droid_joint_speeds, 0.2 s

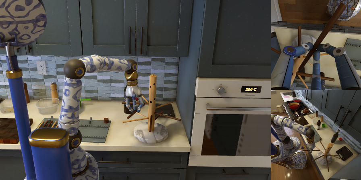R joints 43 3 -3 102 -7 72 -109, 311 -298 253, -5 -12 -99, 40 91 -14, 10, tips 0 -16 147, 8 7 145, -9 7 145. Torso joints 575. Base. Camera -969 -372 906, 92 5 -38, 7 -100 1

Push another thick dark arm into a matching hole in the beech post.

[0.05, 0.28, -0.06, -0.32, 0.03, 0.02, -0.12, 1.00, 0.000, 0.000, 0.000, 0.000, 0.000, 0.000, 0.000, 0.000, 0.000, 0.000, 0.000, 0.000, 0.00]
